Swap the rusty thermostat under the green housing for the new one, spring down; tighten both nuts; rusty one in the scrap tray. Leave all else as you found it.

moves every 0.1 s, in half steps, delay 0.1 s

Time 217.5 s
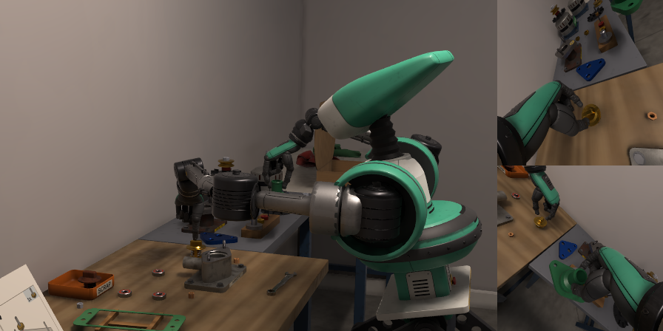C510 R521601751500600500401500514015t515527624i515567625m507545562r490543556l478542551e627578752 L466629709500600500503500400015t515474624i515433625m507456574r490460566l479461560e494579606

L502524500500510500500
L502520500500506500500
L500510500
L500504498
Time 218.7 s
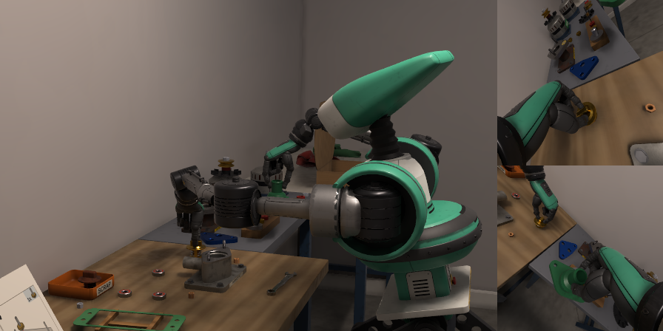C510 R521601751500600500401500514015t515527624i515567625m507545562r490543556l478542551e627578752 L466634709500600500496500400005t515467624i515438625m507456572r490460564l478461558e495584608

L500476500i501505499m500500497r500499498l500500498
L500452500r500499498
L502430499t501495499i501505499m500500498r500499498l500499499
L503414497500498500500t501494499i501507498m500500498l500499499e500452498
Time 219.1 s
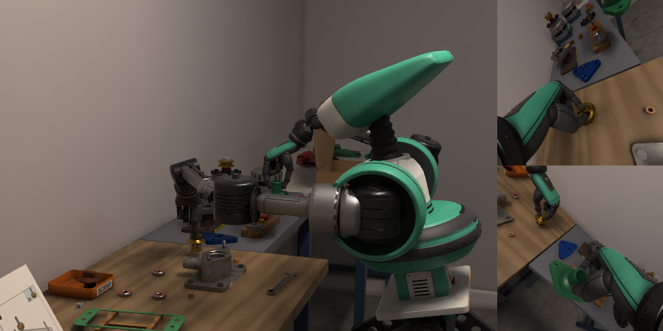C510 R521602751500600500401500514015t515527624i515567625m507545562r490543556l478542551e627578752 L466629709500600500496500400002t515465623i516440625m507456569r490459562l478461556e495582608

L504400493500494500500t501492498i501508497r500499498l501499498
L507408481500484500500t501490497i501509497m500500498
L512434466500474500500t501489497i501510497m500500498r500499498l500500498
L515464454500466500500t501488496i502511496m500500498r500500498
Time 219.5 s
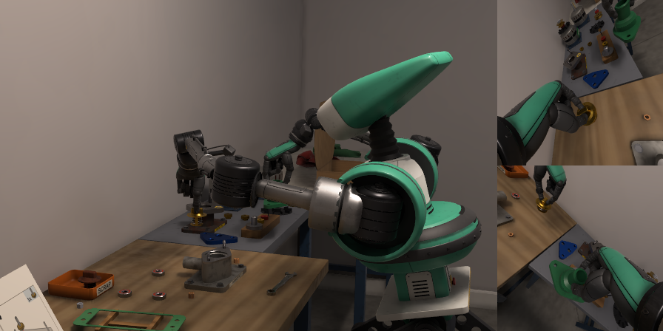C510 R521601751500600499401500514015t515527624i515567625m507545562r490543556l478542551e627579752 L467609707500600500505500400001t515465623i516441624m507456567r490458560l479459554e494571605

L516486450500462500500t501487496i502513496m500500498l500499499
L518496451500460500500t501486495i502514495m500499498r500499498l500499499e495464435
L518500453500460498500e501460445
L518500453500462498500
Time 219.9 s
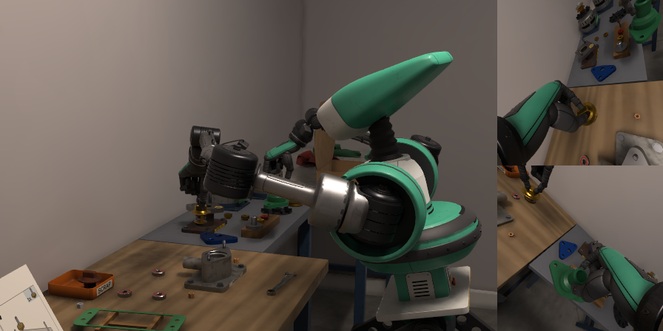C510 R521601751500600500401500514015t515527624i515567625m507545562r490543556l478542551e627579752 L470606696500600500532500405001t515464623i516441625m507455565r490457557l478459552e492564591

L518500453500462500500t502485495i502515494m500500498r499500499l500500499
L516502450500462500500
L516500452500460498500
L516500452499460498500
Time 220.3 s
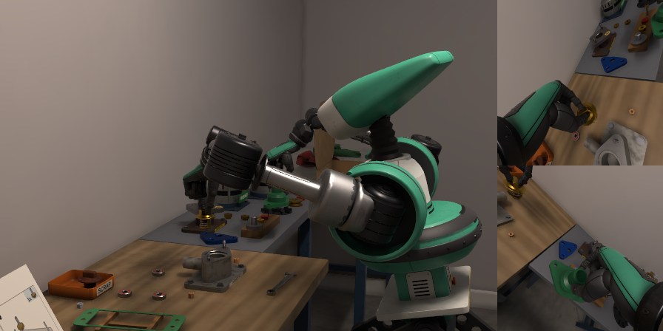C510 R521601751500600500401500514015t515527624i515567625m507545562r490543556l478542551e627579752 L474607686500600501557501418001t515464624i516442625m507455563r490457556l478458551e493557581

L518498453498462500500e512472476
L518500451500462500500e513472479
L518500451500460500500
L518500453500460500500
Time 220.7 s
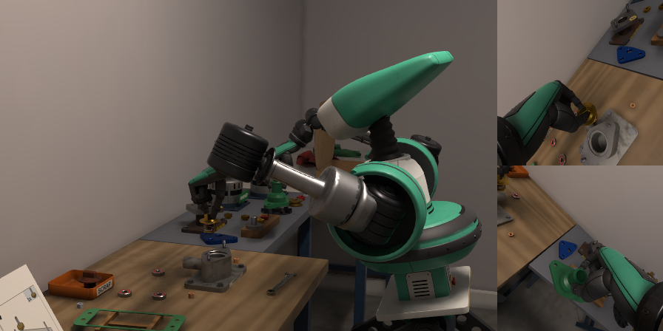C510 R521601751500600500401500514015t515527624i515567625m507545562r490543556l478542551e627579752 L478607676500600501578501438001t515464624i516442625m507455563r489457556l478458551e496551575

L516500452500462500500
L515508454498464500500
L515522456499466498500
L512534468500474498500e502496499
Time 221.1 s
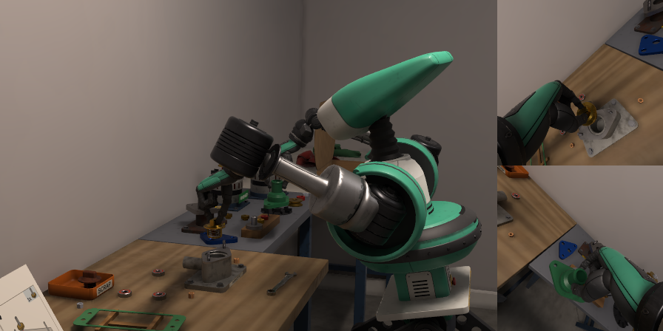C510 R521601751500600500401500514015t515527624i515567625m507545562r490543556l478542551e627579752 L481608666500600500592500461001t515464624i516442625m507455563r489457556l478458551e497548571

L506540485500486500500
L503530497
L502514500498500500500
L500502500
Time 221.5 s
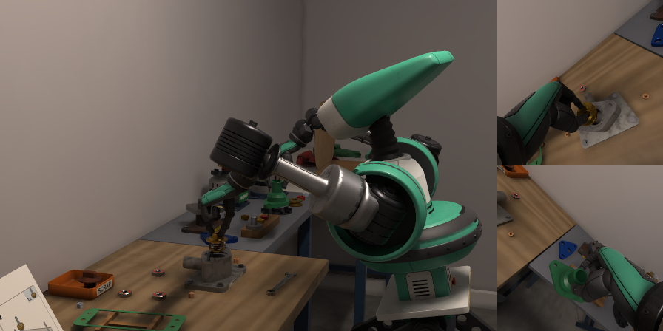C510 R521601751500600500401500514015t515527624i515567625m507545562r490543556l478542551e627579752 L482615663500600500595500470001t515464624i516442625m507455563r489457556l478458551e497549572

hold
hold
L500500498
L500506498
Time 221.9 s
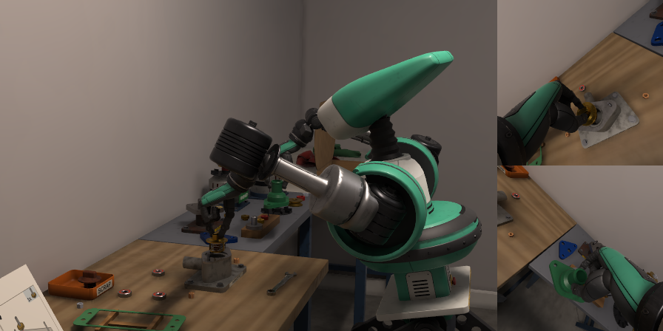C510 R521601751500600500401500514015t515527624i515567625m507545562r490543556l478542551e627579752 L482616663500600500595500470001t515464624i516442625m507455563r489457556l478458551e497549572

L500510498
L500510500
L500510500
L500510500
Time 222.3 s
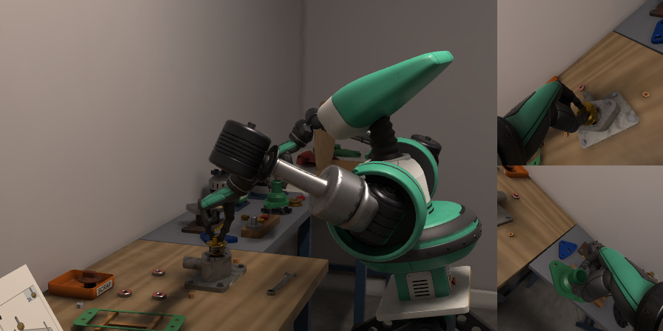C510 R521601751500600500401500514015t515527624i515567625m507545562r490543556l478542551e627579752 L482618663500600500595500470001t515464624i516442625m507455563r489457556l478458551e497550572

L500508500
L500508500
L502510499
L502510499
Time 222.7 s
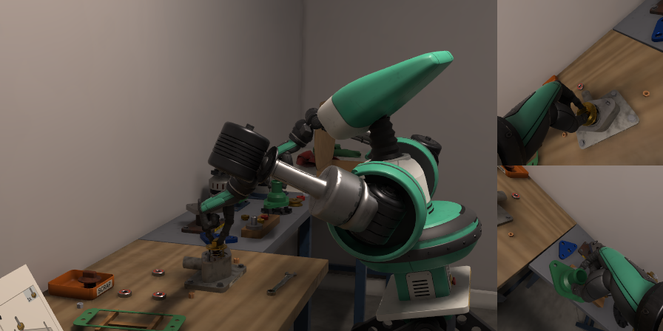C510 R521601751500600500401500514015t515527624i515567625m507545562r490543556l478542551e627579752 L482620663500600500595500470001t515464624i516442625m507455563r489457556l478458551e496551572

L500510500
L500510500
L500510500
L502510499
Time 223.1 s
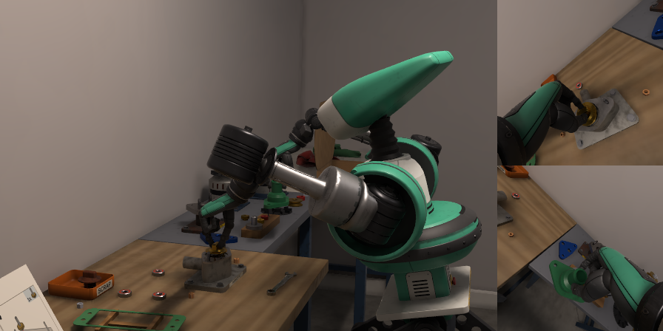C510 R521601751500600500401500514015t515527624i515567625m507545562r490543556l478542551e627579752 L482622663500600500595500470001t515464624i516442625m507455563r489457556l478458551e496552573

L500510498
L500508500
L500508500
L502510500
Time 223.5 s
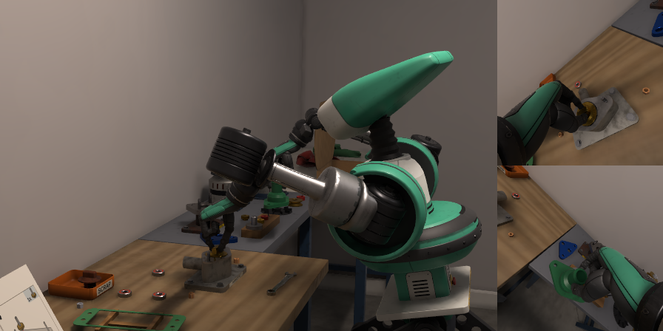C510 R521601751500600500401500514015t515527624i515567625m507545562r490543556l478542551e627579752 L482625663500600500595500470001t515464624i516442625m507455563r489457556l478458551e495553573

Rt500519494i503482495 L502508499
L500496498
Lt503485495
hold
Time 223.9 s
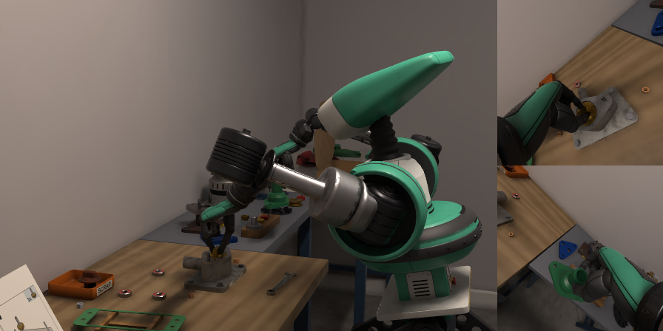C510 R521601751500600500401500514014t513527624i515567625m507545562r490543556l478542551e627579752 L482625663500600500595500470001t515464624i516442625m507455563r489457556l478458551e495553573

hold
Rt504518495i503480494
hold
Lt501490497i501509497
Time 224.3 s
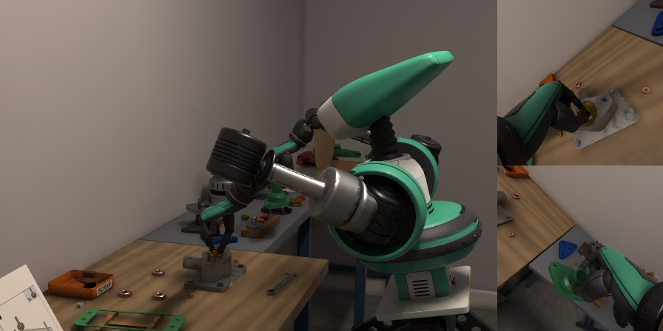C510 R521601751500600500401500514014t513527624i515567625m507545562r490543556l478542551e627579752 L482625663500600500595500470001t516464624i516442625m507455563r489457556l478458551e495553573

Lt500498499i500502499
Lt500501500i500499500
Lt500501500i500499500
Lt500502500i500498500
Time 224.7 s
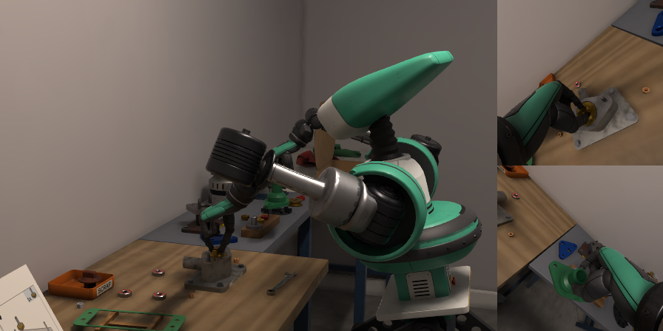C510 R521601751500600500401500514014t514527624i515567625m507545562r490543556l478542551e627579752 L482625663500600500595500470004t516466624i516440625m507455562r489457556l478458551e495553573

Lt500502500i500498500
Lt500507500i499494500m500500502r500501502l500500501
Lt500507500i499494500m500503504r500501504l500500503
Lm499500505l501501503
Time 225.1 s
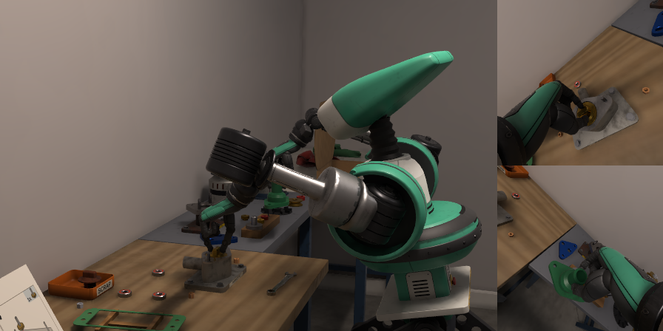C510 R521601751500600500401500514014t514527624i515567625m507545562r490543556l478542551e627579752 L482625663500600500595500470010t515471624i515436625m507455564r490458557l478459552e495553573

Li500497500m499501507r500501506l501502505
L500494500m499498505l501501503
L500476498m500500505r500501505l500500503
L500454498t500501501m500501503r500500502l500500502
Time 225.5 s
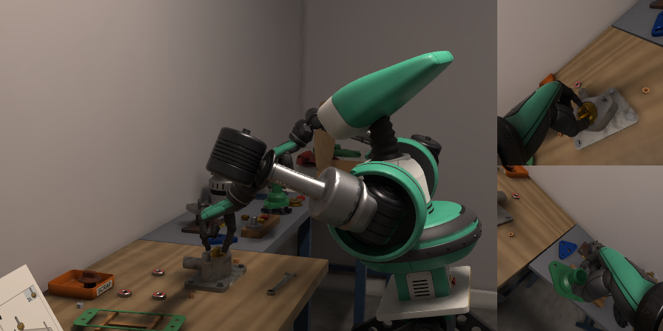C510 R521601751500600500401500514014t514527624i515567625m507545562r490543556l478542551e627579752 L482624663500600500595500470016t515474624i515431625m506456571r490459564l478460557e495553573

L500434498m500501503r500500502
R499498494 L497430487500506500500t500499500i500502500m500500502l501501502
R491498477500498500500 L486448457500520500500t500495499i500503500m500499501r501500500l501501501e517492430
R480496456 L474472430500532500500t500499500i500499501e521510396
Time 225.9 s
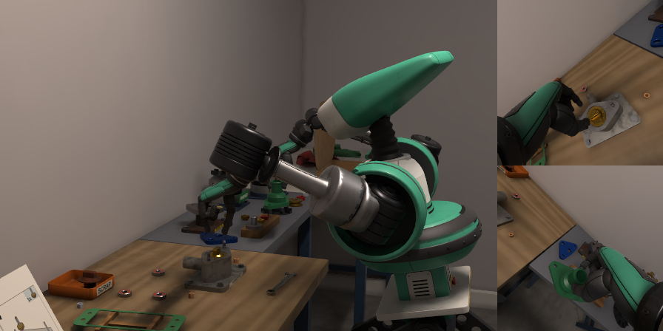C510 R521602750500600500401500514014t514527624i515567625m507545562r490543556l478542551e627579752 L481611661500600500594500466015t515474624i515432625m506457574r490460566l478461559e497550569

R466496428500496500500 L467492414500538500500t500498500i500501500
R458496412500494500500 L466502411500538500500t500502500
R455498405500494500500t504519494i503482494 L467506414498538500500i500501500r499500500
R454498402500494500500 L467504416498540500500
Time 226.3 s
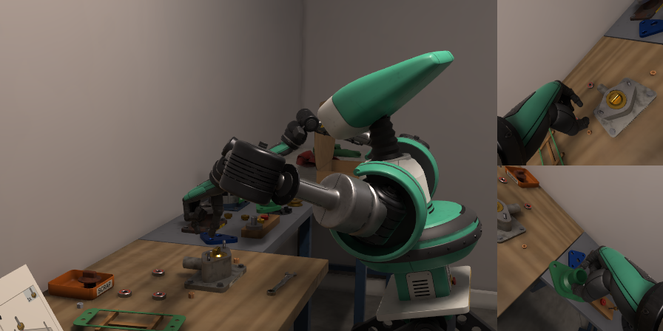C510 R514601734500600499401500510014t514527624i515567625m507545562r490543556l478542551e618579755 L475610643500600500582500443014t515473624i515433625m506456574r491459566l479461559e502556546

R454498402500494500500 L467504414500540500500
R454496400500494500500 L467504414500540500500
R454496400500494500500e398498504 L469504414498540500500
R454496402500494500500e394494495 L472504421498536500500
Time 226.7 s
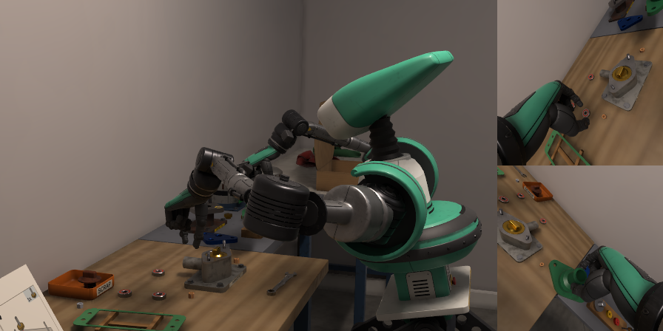C510 R504601713500600500400500506014t516527624i516567625m507545562r490543556l478542551e599580758 L468611626500600501562500422015t515474624i515432626m506456574r490460566l479461559e512567528

R453496404500494500500e392494486 L476502439500528500500
R454498402500494500500e392494478 L483502459500520502500
R454498402500494500500 L493502480
R454496402500494502500 L499500494498504500500
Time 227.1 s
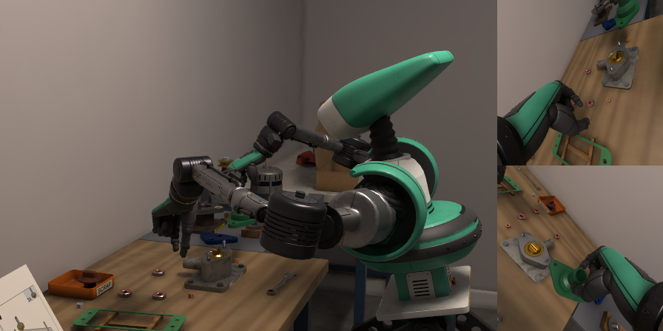C510 R494601692500600500400500502014t516527624i516567625m507545562r490543556l478542551e576578755 L464611614500600501547501412015t515474624i515432626m506456574r490460566l479461559e519572522

R454496402500494502500
R455498405500494502500
R458504410500494500500
R465512426t501519494i502481494
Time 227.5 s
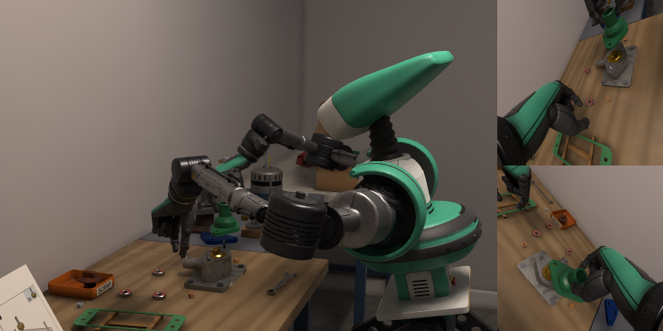C510 R485601672500600500400500498014t516527624i516567625m507545562r490543556l478542551e555577745 L464611614500600500546500411015t515474624i515432626m506456574r490460566l479461559e519572521

R480524456498498501500
R494528484
R500518498
hold
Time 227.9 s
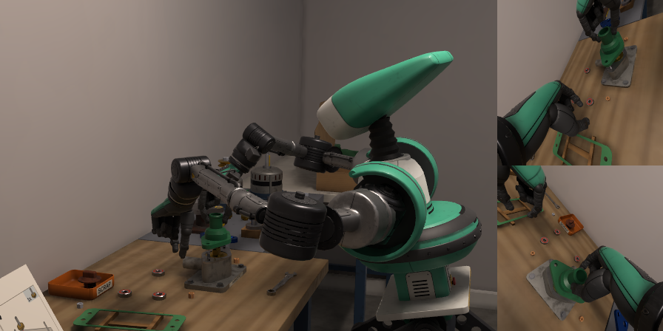C510 R481606663500600499400500496014t516527624i515567625m507545562r490543556l478542551e547578738 L464611614500600500546500411015t515474624i515432626m506456574r490460566l479461559e519572521

hold
hold
R501500502500498500500
R501502504
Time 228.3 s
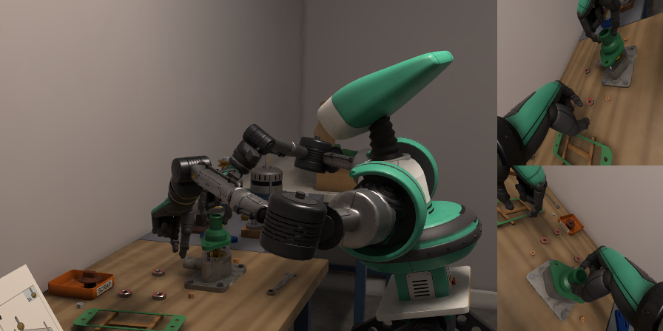C510 R481606663499600499400499496014t516527624i515567625m507545562r490543556l478542551e547578738 L464611614500600500546500411015t515474624i515432626m506456574r490460566l479461559e519572521

R501506504
R500508502
R500508500
R500506500
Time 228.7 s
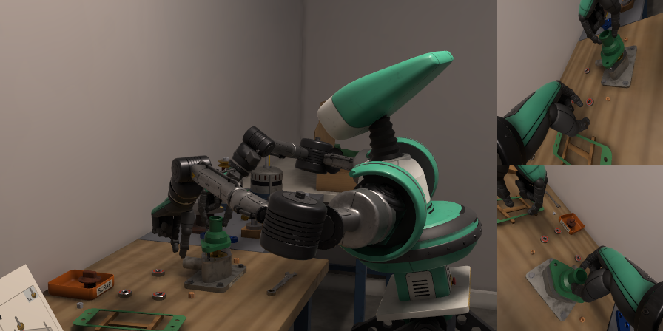C510 R481608664500600499400500495014t516527624i515567625m507545562r490543556l478542551e547579739 L464611614500600500546500411015t515474624i515432626m506456574r490460566l479461559e519572521

R502506500
R502508500t500519494
R500510500
R500508500
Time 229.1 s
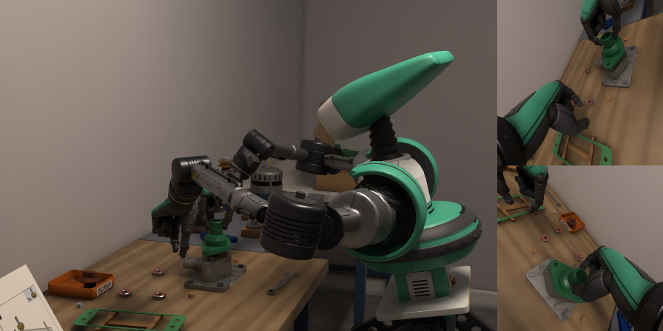C510 R481610664500600499400499495014t515527624i515567625m507545562r490543556l478542551e547580739 L464611614500600500546500411015t515474624i515432626m506456574r490460566l479461559e519572521

R500508500
R500508500
R500508500
R500508500
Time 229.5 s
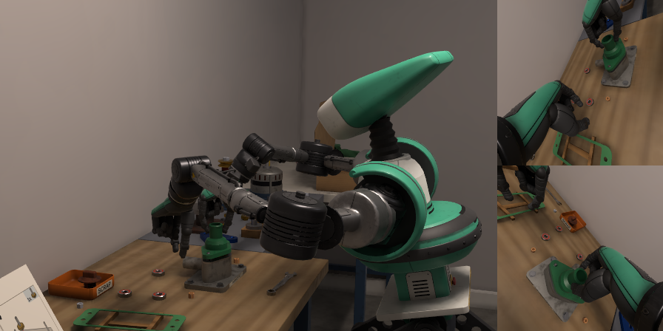C510 R481612664500600499400500495014t515527624i515567625m507545562r490543556l478542551e548581739 L464611614500600500546500411015t515474624i515432626m506456574r490460566l479461559e519572521

R500508500
R502508500
R502508500
R500510502
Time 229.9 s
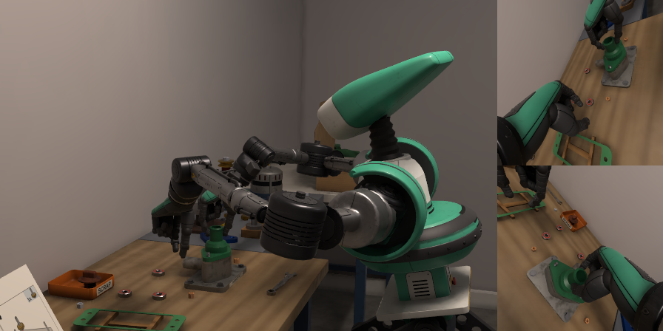C510 R481613664499600499400499495014t515527624i515567625m507545562r490543556l478542551e548582740 L464611614500600500546500411015t515474624i515432626m506456574r490460566l479461559e519572521

R500498500
hold
hold
hold
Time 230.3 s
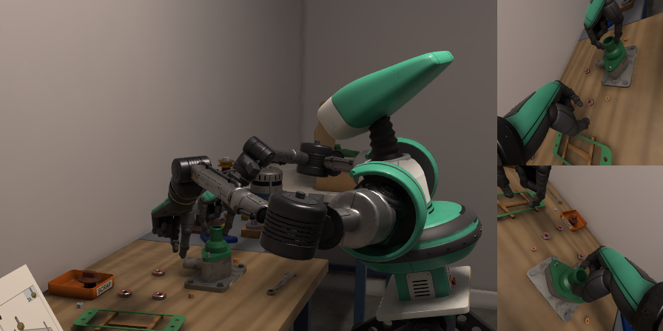C510 R481614664499600499400499495015t515527624i515567625m507545562r490543556l478542551e548582740 L464611614500600500546500411015t515474624i515432626m506456574r490460566l479461559e519572521

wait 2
R500500502t500516496i503484496
Rt500507499i501493499
Rt500499500i500501500
hold
Rt500499500i500502500
Rt500498500i500502500
R500500500t500496500i500505500m500500501
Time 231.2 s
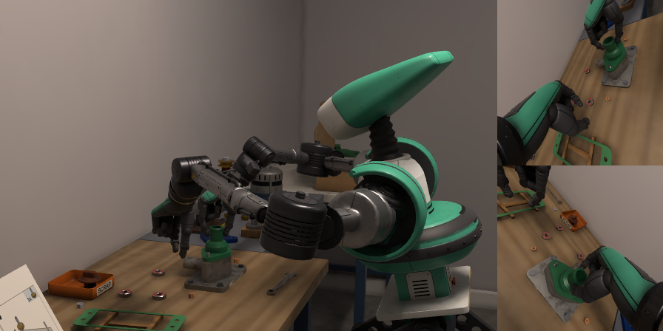C510 R481614664499600499400499495018t516524624i515569625m507545562r490543556l478542551e548582740 L464611614500600500546500411015t515474624i515432626m506456574r490460566l479461559e519572521

Rt500490500i500509500m500499505r500498504l500499501
Ri500508500m500499506r500499504l501498505
Rm500500506r500500505l500498504
Rm499500506r500499505l501498506
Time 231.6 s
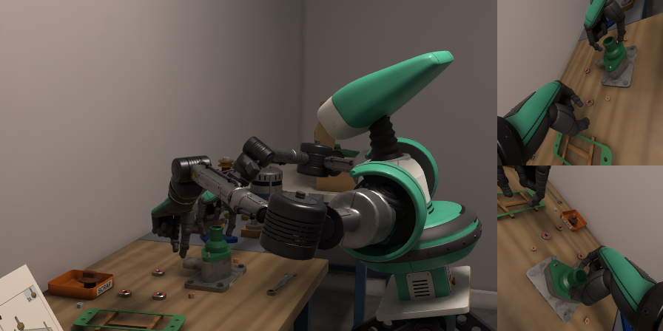C510 R481614664499600499400499495031t515515624i515578625m507544567r490541560l478540554e548582740 L464611614500600500546500411015t515474624i515432626m506456574r490460566l479461559e519572521

Rm499499505r500499505
R500498500m500499504r500499503l501500504
R500484500r500500502l500500502
R500466500t499502500i500498500m500500501
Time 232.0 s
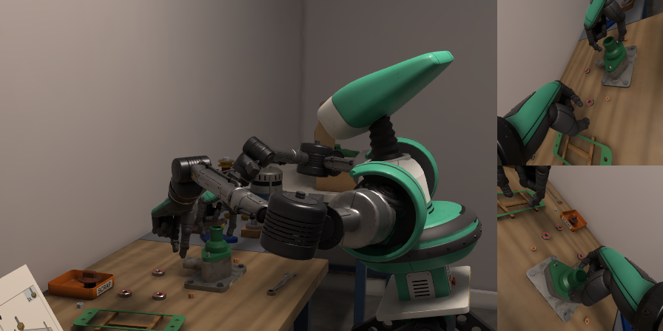C510 R481613664500600499400500495032t515514624i515579625m506543574r490540565l479539559e548582740 L464611614500600500546500411015t515474624i515432626m506456574r490460566l479461559e519572521

R501452502500498500500t499508500i500493500
R505450512500496500500t500509500i500491500
R515476539500486500500t501505500i501495500
R525512566500474500500t500499500i500499500
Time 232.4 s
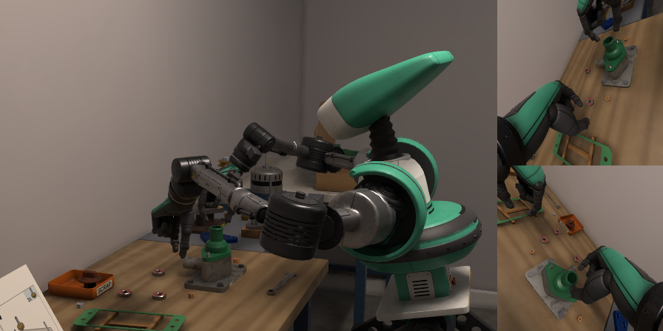C510 R481604666499600499400499493022t515521624i515572626m506543574r490540566l479539559e548578740 L464611614500600500546500411015t515474624i515432626m506456574r490460566l479461559e519572521

R533536584500468500500t500503500i500496500
R534540589500466500500
R534542589500466500500
R533544584500468500500t500501500i500497499
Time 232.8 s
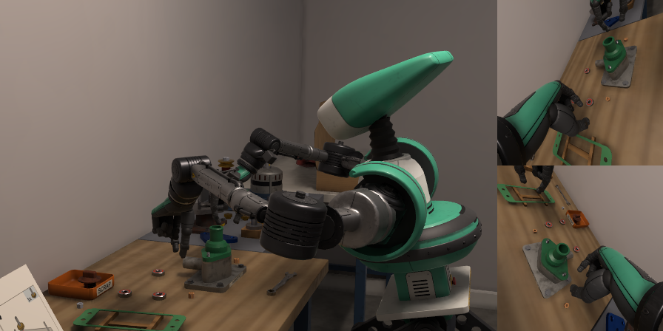C510 R488611683500600500405500470017t515524624i515568626m506543574r490540566l479539559e565583751 L464611614500600500546500411015t515474624i515432626m506456574r490460566l479461559e519572521

R527554568500474500500t500508499i501490498m500500499r500500499l500500499
R517564547500480500500t500502500i499500500m500500501r500500501l501500500
R510568527t500505499i500496499m500500499r500500499
R504568509t500498501i499505501m500500501r500500501l500500501
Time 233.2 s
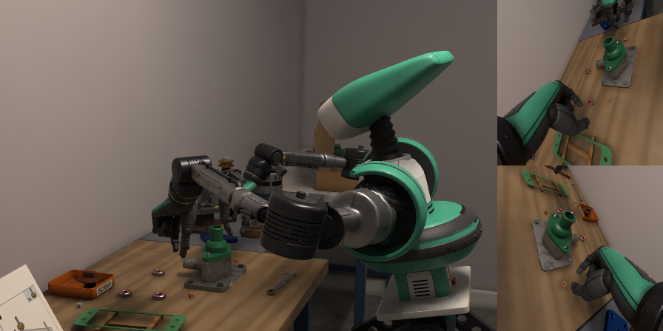C510 R492624696500600500411500454011t515528624i515564625m506543574r490540566l479539559e582587756 L464611614500600500546500411015t515474624i515432626m506456574r490460566l479461559e519572521

R502558500
R500542498
R500524500
hold
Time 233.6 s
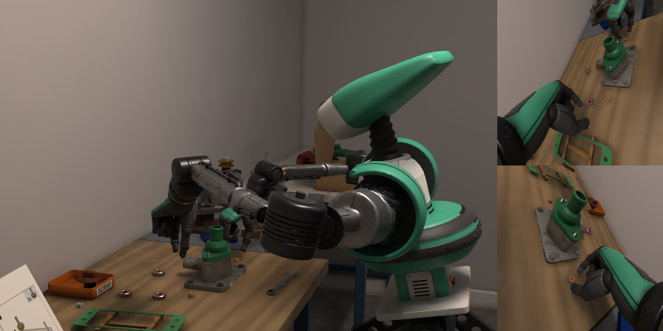C510 R493635697500600500412500453014t515526625i515567625m506543575r490540566l479539560e584591757 L464611614500600500546500411015t515474624i515432626m506456574r490460566l479461559e519572521

hold
R500498498
R500500498500498500500t500502500i500498500
R500510498500496500500
R500524500500492500500
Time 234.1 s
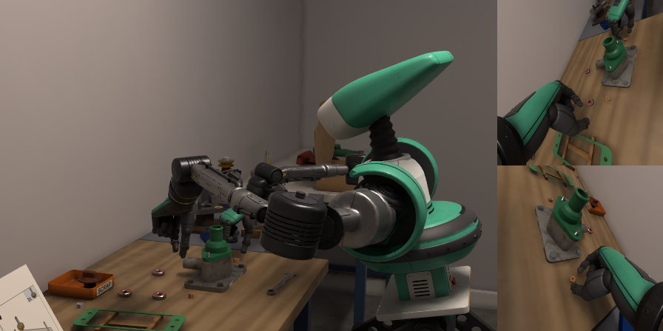C510 R493635697500600500412500453014t515527625i515567625m506543575r490540566l478539560e584591757 L464611614500600500546500411015t515474624i515432626m506456574r490460566l479461559e519572521

R500526500
R500520498
R500512498
hold
